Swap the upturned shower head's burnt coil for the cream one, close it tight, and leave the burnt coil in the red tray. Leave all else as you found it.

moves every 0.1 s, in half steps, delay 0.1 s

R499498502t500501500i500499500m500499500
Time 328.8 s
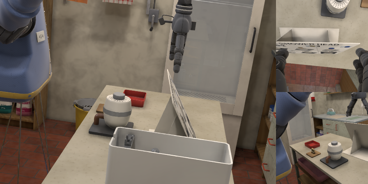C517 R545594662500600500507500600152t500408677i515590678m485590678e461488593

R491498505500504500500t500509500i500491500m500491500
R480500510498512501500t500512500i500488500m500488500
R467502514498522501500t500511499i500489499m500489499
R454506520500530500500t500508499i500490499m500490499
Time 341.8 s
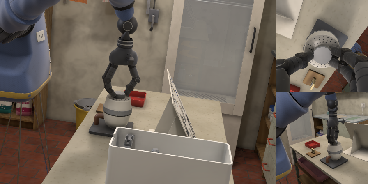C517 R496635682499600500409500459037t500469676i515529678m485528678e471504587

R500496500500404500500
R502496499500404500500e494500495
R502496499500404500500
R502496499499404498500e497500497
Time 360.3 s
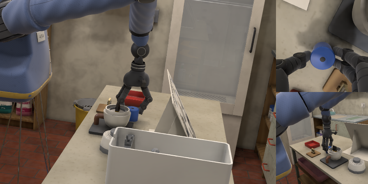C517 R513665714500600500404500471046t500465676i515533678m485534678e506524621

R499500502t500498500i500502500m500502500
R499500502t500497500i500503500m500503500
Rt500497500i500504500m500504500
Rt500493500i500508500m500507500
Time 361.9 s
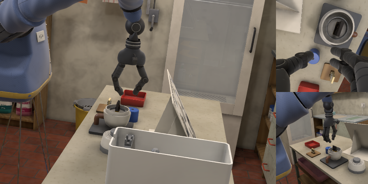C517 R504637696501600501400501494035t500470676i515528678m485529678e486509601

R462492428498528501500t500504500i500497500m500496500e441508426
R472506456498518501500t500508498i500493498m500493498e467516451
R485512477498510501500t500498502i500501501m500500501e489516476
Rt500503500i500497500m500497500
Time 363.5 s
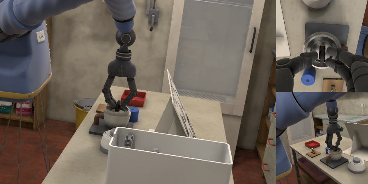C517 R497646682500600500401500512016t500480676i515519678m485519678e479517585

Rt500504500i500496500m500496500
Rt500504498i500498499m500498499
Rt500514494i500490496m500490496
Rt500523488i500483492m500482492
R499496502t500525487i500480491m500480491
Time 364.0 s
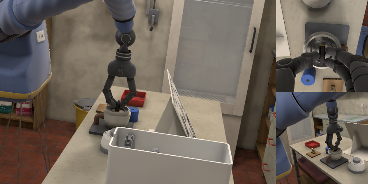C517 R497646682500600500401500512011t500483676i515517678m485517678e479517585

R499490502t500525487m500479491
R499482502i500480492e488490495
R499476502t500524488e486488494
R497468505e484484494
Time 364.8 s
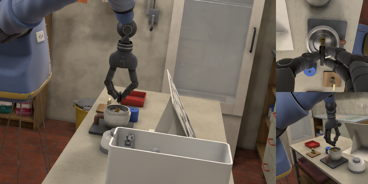C517 R498638688501600500401501512009t500484675i515516677m485516677e478511588

R518510603500498500500e566500591
R517510599e559502587
R516508597502498499500e555506586
R517508599e550508592
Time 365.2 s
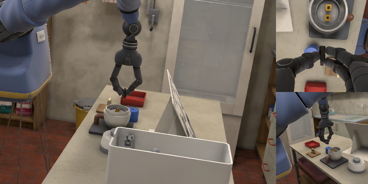C517 R502641710500600499401500511009t500484675i515516677m485516677e493509610

R519510599502498499500e546510591
R519510599e541512588
R517508601502498499500
R517510599
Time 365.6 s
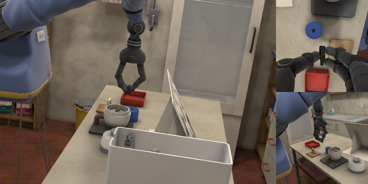C517 R507644731499600500401499510009t500484675i515516677m485516677e503509632

R517510599501498498500
R519508601501498498500e525512593
R519510601e520512594
R517510601501498498500e518516590
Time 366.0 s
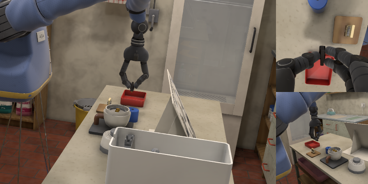C517 R511646753499600500400499509009t500484675i515516677m485516677e510512653

R516510597e515520587
R516514589502498499500e513522580
R514522577
R508526548501498498500
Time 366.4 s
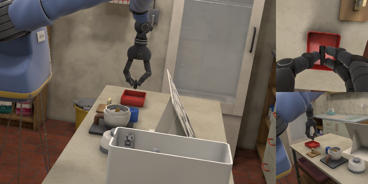C517 R515649773499600500400499507009t500484675i515516677m485516677e513516673

R502528520
R499518502
hold
hold
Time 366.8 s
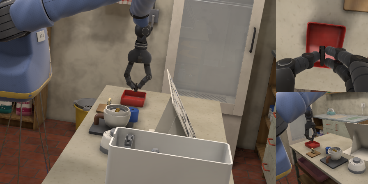C517 R515655777500600500400500507009t500484675i515516677m485516677e515520680

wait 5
R498498501
hold
hold
R498522501
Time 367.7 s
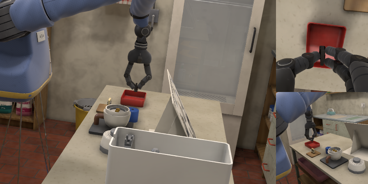C517 R515654777500600500400500507009t500484675i515516677m485516677e515520679

R498546501
R499550502
R499538502500500500500t500518492i500484494m500484494
R496522501t500506498i500494498m500495498e504514507
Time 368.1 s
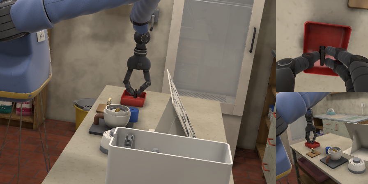C517 R516663777500600500400500507009t500484675i515516677m485516677e517526681

R496508501t500499500i500501500m500501500
Rt500498500i500502500m500502500
R499498502t500497500i500503500m500503500
Rt500497500i500504500m500504500
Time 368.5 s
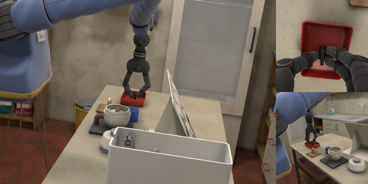C517 R515665777500600500400500507014t500481676i515518678m485519678e518527682

Rt500491500i500508500m500508500
hold
Ri500505500
hold
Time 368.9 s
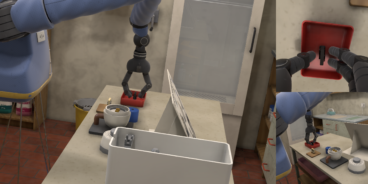C517 R515665777500600500400500507030t500473676i515526678m485526678e518527682

R498484501m500501500
R498460501t500499500
R498432501
R498408501
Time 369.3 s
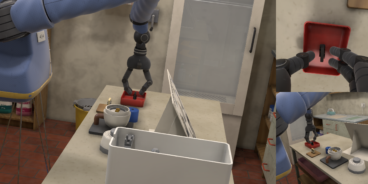C517 R515660777500600500400500507033t500472676i515527678m485527678e517525681

R482416482t500501500i500499500m500499500e478444467
R457452446t500510497i500492498m500492498e484462444
R439488422t500501500i500499500m500499500e493486427
R435508413499502502500t500509498i500492498m500492498e496500424
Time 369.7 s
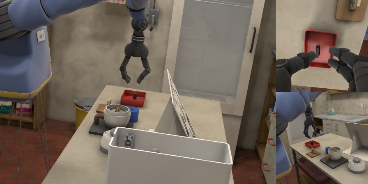C517 R509646769501600500400501507024t500476675i515523677m485523677e512514673

R435514413t500498502i500501501m500501501e497504428
R432516412t500504499i500496499m500496499e496506428
R434516417t500496502i500503502m500503502e495508433
R437518421i500503501m500503501e494510437
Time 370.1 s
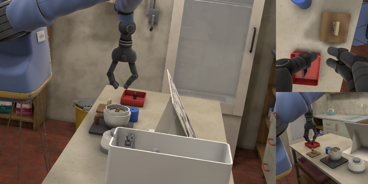C517 R495649750500600500400500508020t500478675i515521677m485521677e511513657

R450520438i500503501m500503501e498512452
R470522463
R485518486
R493510498
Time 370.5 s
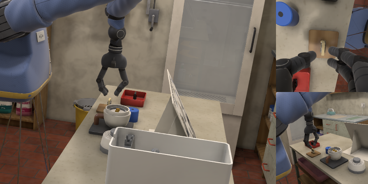C517 R487654738500600500400500507026t500475677i515524678m485524678e510515647

hold
hold
hold
R499516498500502500500
R498534494t500504500i500496500m500496500
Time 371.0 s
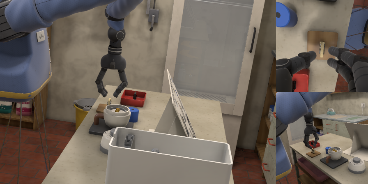C517 R486655738500600500400500508026t500475677i515524678m485524678e511517647

R498540494500502500500t500505500i500495500m500495500
R498532501t500505500i500495500m500495500
R499518502t500505500i500495500m500495500
Rt500505500i500495500m500495500
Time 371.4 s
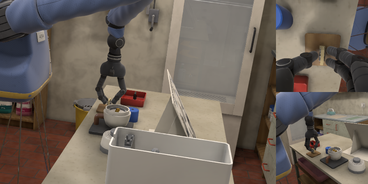C517 R486663737499600500400499509016t500480677i515519678m485519678e514523647

R496498501t500505500i500495500m500495500
Rt500505498i500496499m500496499
Rt500515493i500489495m500489495
Rt500525487i500482491m500482491
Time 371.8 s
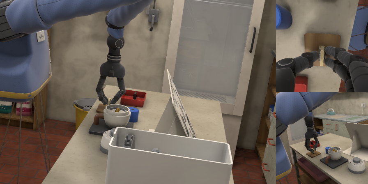C517 R486663737500600500400500509012t500482677i515517679m485517679e514524648

Rt500526486i500480490m500480490
R499496502t500526487i500479491m500479491
R499492502
R499482502
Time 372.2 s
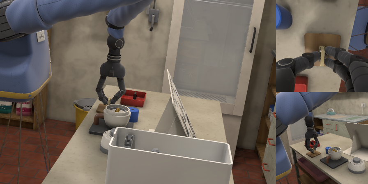C517 R486663737500600500400500509009t500484676i515516678m485516678e514524648

R498472501e488476489
R500460492
R504452478
R507450448
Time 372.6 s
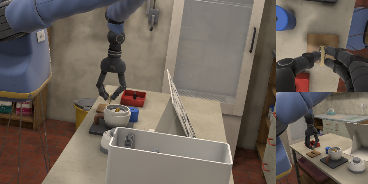C517 R487656735500600500400500509009t500484676i515516678m485516678e512519645

R514452419500502500500e451470391
R515456404e443474377
R517456401498502501500e439482378
R517458401498502501500e433486380
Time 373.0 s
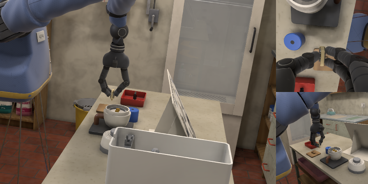C517 R490647717500600501400500510009t500484676i515516678m485516678e502512624

R517460401498502501500e426490384
R517460401e423494387
R517466403498502501500e423502395
R515488410498504501500e436516410
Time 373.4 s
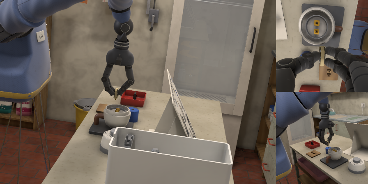C517 R494638695500600501401500511009t500484676i515516678m485516678e486510599

R513512423e456530429
R508530456e484532461
R504534486
R500520500
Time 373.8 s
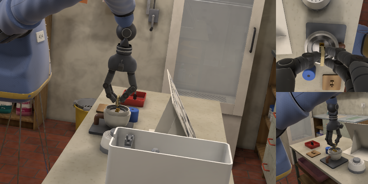C517 R496642682499600501401499513009t500484676i515516678m485516678e476514583

R499504502
hold
hold
R499500502
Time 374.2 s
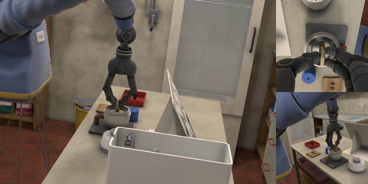C517 R496644681500600500401500513009t500484676i515516678m485516678e477516584

R497502503
R497506503
R499508502499498498500
R499508502
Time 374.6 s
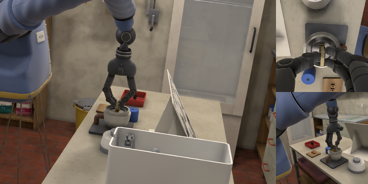C517 R496645682500600500401500513009t500484676i515516678m485516678e478516584

R497508503500500500500
R499508502
R499510502
R499514502
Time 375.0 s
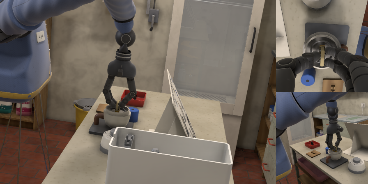C517 R496647682500600500401500512009t500484676i515516677m485516677e479518584

R498518501
R499498502
hold
hold
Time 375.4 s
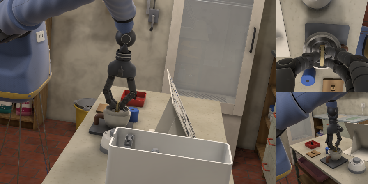C517 R497647682500600500401500512009t500484676i515516677m485516677e479518584

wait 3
R497498503t500524488i500481492m500481492
Rt500511496i500491497m500491497
R497496503t500499500i500501500m500501500
Rt500498500i500502500m500502500
Rt500498500i500503500m500503500
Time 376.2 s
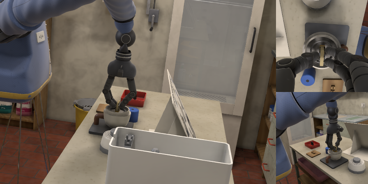C517 R496647682500600500401500512013t500482677i515517678m485517678e479518584

R499494502t500501500i500500499m500500499
R499476502t500499499i500502500m500502500
R499454502t500488499i500511500m500511500
R500428508500498500500t500479500i500520501m500520501e467460495
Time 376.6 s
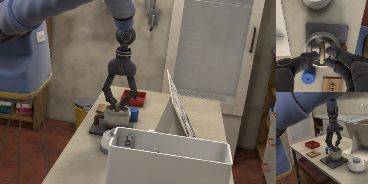C517 R496643682500600500401500512016t500480676i515519677m485519677e478517584

R505422517500494500500t500476501i500524501m500523501e473454506
R520462546500482500500m500517500e515474535
R534512571499470502500t500492500i500509500e561500565
R541542584499466502500e580516581
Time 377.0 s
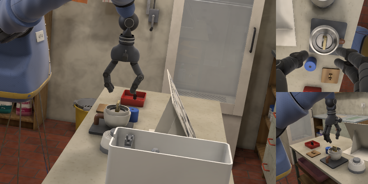C517 R499633688500600500400500502065t500455677i515543678m485543678e475508587

R539544584500466500500m500501500e574518580
R535544583501464498500
R534544580501466498500
R529552564501474498500
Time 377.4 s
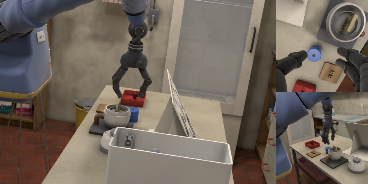C517 R508643706499600499403499476068t500454677i515545678m485545678e492511607

R522556548501480498500
R509548524e528532523
R500536508e515524508
R496518501
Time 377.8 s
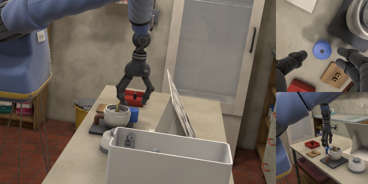C517 R513654714499600499406499465068t500454677i515545678m485545678e502518619

hold
hold
R499498502500498500500
hold
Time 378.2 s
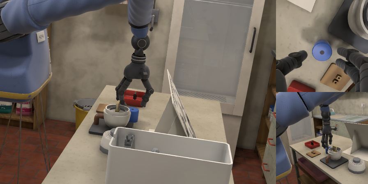C517 R512656714500600500406500465068t500454677i515545678m485545678e503520619

R498498501500500500500
R498502501
R499518502
R501536504t500504500i500496500m500496500
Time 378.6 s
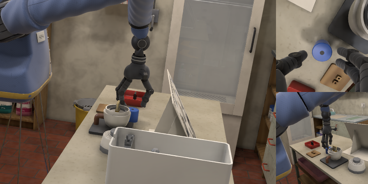C517 R512657714500600500406500465068t500454677i515545678m485545678e503520619

R501540504t500505500i500495500m500495500
R501532502t500505500i500495500m500495500
R498518501t500505500i500495500m500495500
Rt500505500i500495500m500495500
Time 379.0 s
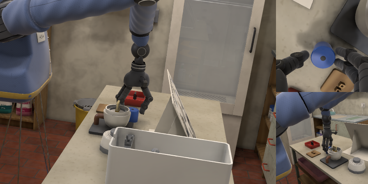C517 R513665714500600500406500465059t500459677i515540678m485540678e507526620

Rt500505500i500495500m500495500
R499498502t500505500i500494500m500495500
Rt500505500i500494500m500495500
Rt500501500i500499500m500499500
